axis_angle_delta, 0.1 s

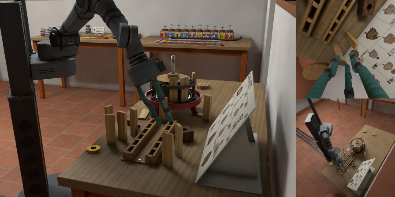R 371 -675 162, 30 -38 -87, 77 64 -1, 36. Base. Camera 12 -1556 556, 30 90 -32, 95 -33 -2

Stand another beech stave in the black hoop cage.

position: -1.5 -2.1 -1.0; rotation: -0.11 -0.39 -0.91 2.7
base: 0.0 0.0 0.0
